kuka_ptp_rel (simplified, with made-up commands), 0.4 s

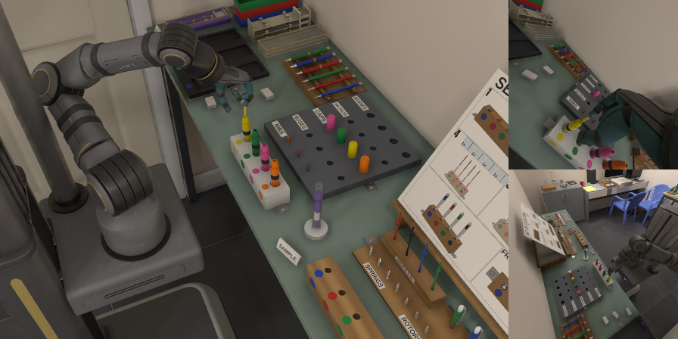R joints 71 -76 42 135 68 81 -38, 337 91 131, 1 0 -100, 100 1 1, 16, tips 13 19 104, 13 59 105, 5 37 62. Torso joints 401. Base. Camera 57 -767 872, 24 65 -72, 92 -38 -4

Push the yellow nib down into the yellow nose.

PTP_REL {A1 -0.54, A2 -1.80, A3 2.41, A4 2.99, A5 2.59, A6 -1.47, A7 -0.88}
GRIP(16.8)
SET_index({index_x -1.0, index_y -0.2, index_z -0.1})
